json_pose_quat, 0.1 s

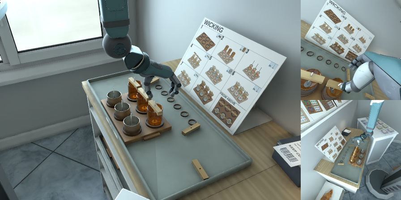R 552 97 149, 8 9 -99, 100 5 8, 54, tips 15 12 125, 21 81 125, 4 82 125. Camera 426 -598 627, 11 81 -58, 99 -13 0
{"arm": {"position": [0.552, 0.097, 0.149], "rotation": [0.004, -0.687, -0.724, -0.061], "gripper": 0.054, "thumb": [0.015, 0.012, 0.125], "index": [0.021, 0.081, 0.125], "middle": [0.004, 0.082, 0.125]}}

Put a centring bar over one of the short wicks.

{"arm": {"position": [0.601, 0.073, 0.146], "rotation": [0.024, -0.729, -0.681, -0.071], "gripper": 0.052, "thumb": [0.015, 0.015, 0.125], "index": [0.021, 0.079, 0.125], "middle": [0.004, 0.081, 0.125]}}
